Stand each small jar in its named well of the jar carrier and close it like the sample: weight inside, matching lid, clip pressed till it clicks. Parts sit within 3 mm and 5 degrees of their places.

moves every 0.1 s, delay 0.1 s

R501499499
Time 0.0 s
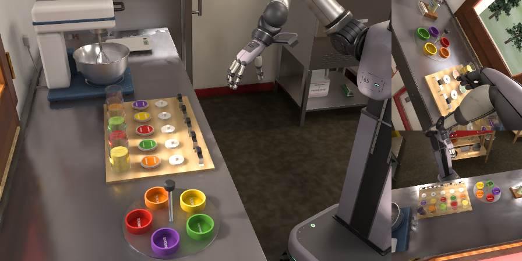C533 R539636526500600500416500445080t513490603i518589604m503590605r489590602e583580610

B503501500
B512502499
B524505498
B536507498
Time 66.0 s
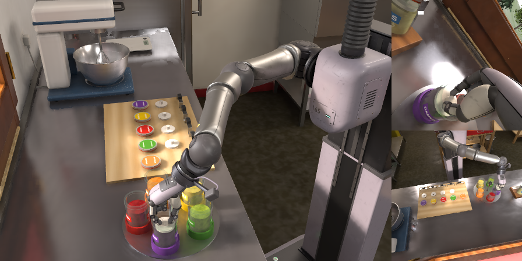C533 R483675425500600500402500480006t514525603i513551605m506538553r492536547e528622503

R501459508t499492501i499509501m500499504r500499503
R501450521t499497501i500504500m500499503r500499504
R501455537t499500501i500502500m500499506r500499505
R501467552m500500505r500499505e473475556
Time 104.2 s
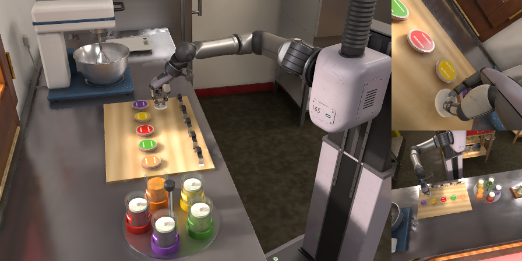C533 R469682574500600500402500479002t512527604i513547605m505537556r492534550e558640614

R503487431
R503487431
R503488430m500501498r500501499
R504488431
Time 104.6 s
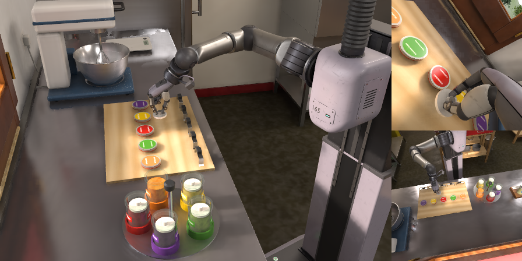C533 R470677552500600501402500479002t512527604i513547605m505537554r492535548e547634609

R504488430
R504488431
R504488431
R504489431
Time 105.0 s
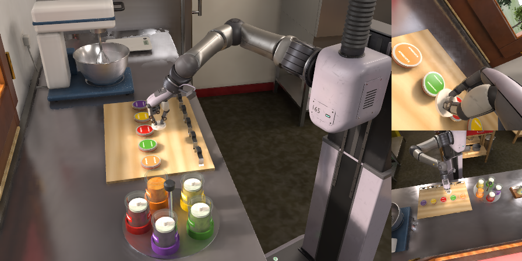C533 R471673529500600501402500479003t513527604i513547605m505538553r492536547e533625599

R504488431
R504488431
R504488430
R504489430e479483440
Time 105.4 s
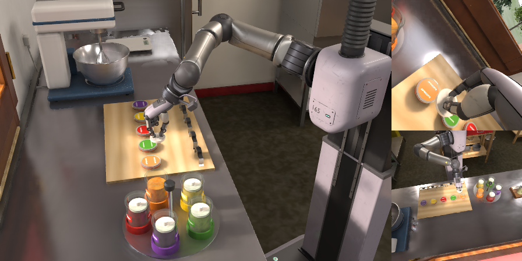C533 R472670506500600501402500479003t513527604i513547605m505538553r492536547e521615581

R504489431e483488438
R505489431e487492437
R505491432
R505495438
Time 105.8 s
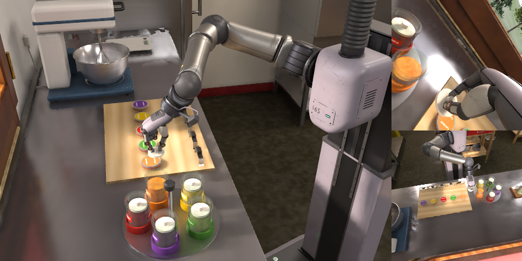C533 R473666483500600501402501479003t513527604i513547605m505538553r492536547e515610560

R504499449
R503500467
hold
R502499495
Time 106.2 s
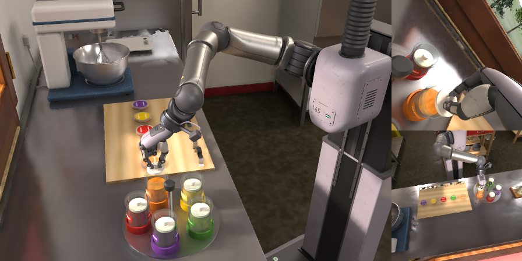C533 R475666465500600501402501479003t513527604i513547605m505538553r492536547e514609543

hold
hold
hold
hold
hold
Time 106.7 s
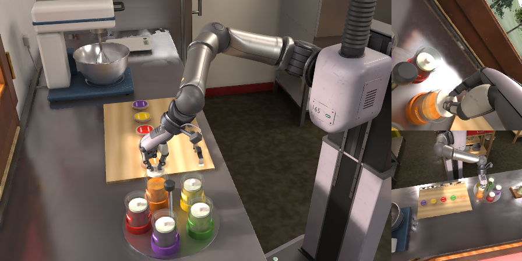C533 R475666463500600500402500479003t513527604i513547605m505538553r492536547e514609542

R502499501500501500500
hold
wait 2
R501500498
R501503497
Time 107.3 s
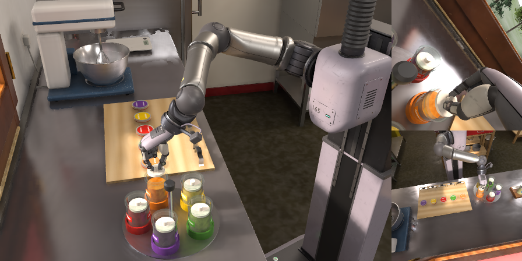C533 R475666464500600500402500480003t513527604i513547605m505538553r492536547e514609542

R501512497
R502520499
R502522500e497512499
R502519500
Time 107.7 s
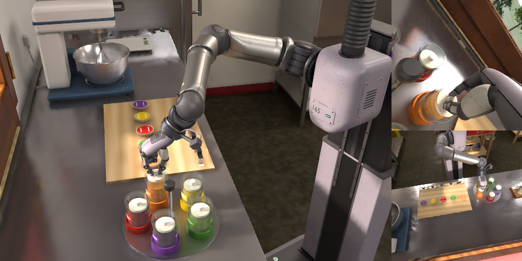C533 R475670463500600501402500480003t513527604i513547605m505538553r492536547e514610541

R501512500
hold
hold
hold
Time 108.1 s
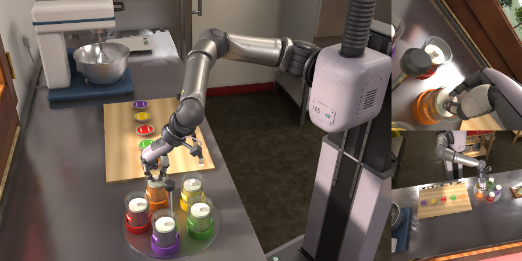C533 R475675463500600500402500480003t513527604i513547605m505538553r492536547e513613541

hold
Rt501506498i501495498
Rt500499500i500499500
Rt500498500i500501500
Rt500497500i500502500
Rt500497500i499504500
Rt500496500i499507500m500500502r500499502
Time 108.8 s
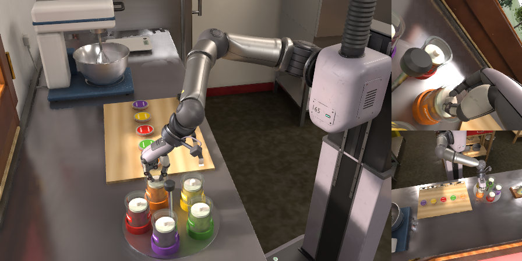C533 R475675463500600500402500480007t512524604i513549605m505538553r492536547e513613541

Rt500499500m500499505r500499504
R501500499i499506500m500499504r500498505
Ri499506500m500499505r500499505
Ri499506500m500501503r500500504
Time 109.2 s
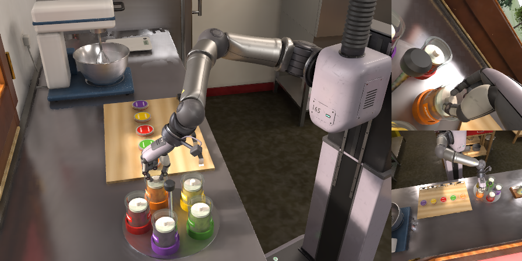C533 R475674463500600500402500480007t512525604i513553605m505537557r492534552e513613541

R501492500t500497501i499506501m500501503
R500476502t500496501i499507501m500500502
R498470512t501486500i500515500
R495475530t500482500i500517500m500500501
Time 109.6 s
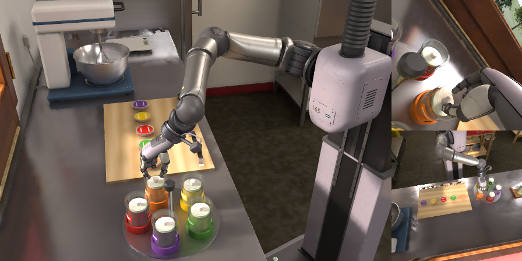C533 R475671463500600500402500480013t512522605i512559605m505538560r492534555e514612541

R493491548t500482500i500515500m500500501e501499546
R490508559m500499502e502507555
R489519563e504514557
R489526564
